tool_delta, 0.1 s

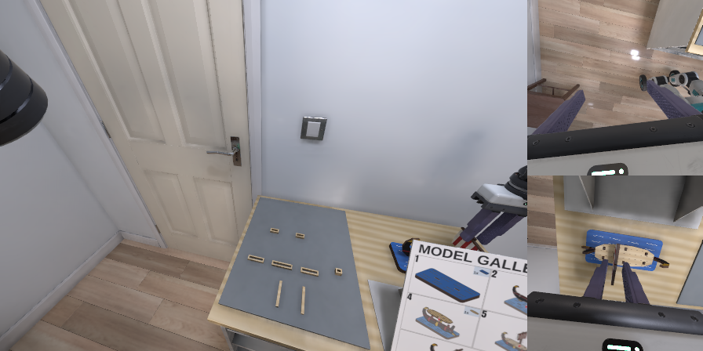R 602 429 313, -1 100 0, -97 -1 25, 30. L -527 224 114, 0 100 0, 99 0 11, 128. Base. Camera 593, 0 57 82, 100 0 0

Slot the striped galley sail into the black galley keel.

R504502459500501500500 B500500500
